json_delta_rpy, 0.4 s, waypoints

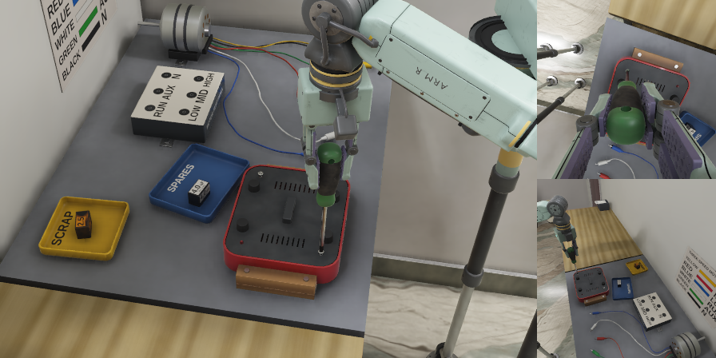R 517 160 223, 0 0 -100, 100 3 0, 31. Base. Camera 659 885 886, -6 -73 -68, -100 8 0

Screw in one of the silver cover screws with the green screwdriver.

{"arm": {"position": {"x": -0.5, "y": 2.5, "z": -3.1}, "rotation": {"roll": 0.1, "pitch": -0.1, "yaw": -52.2}, "grip": 0.01}, "base": {"forward": 0.1, "left": -0.1, "turn_left": 0.0}}
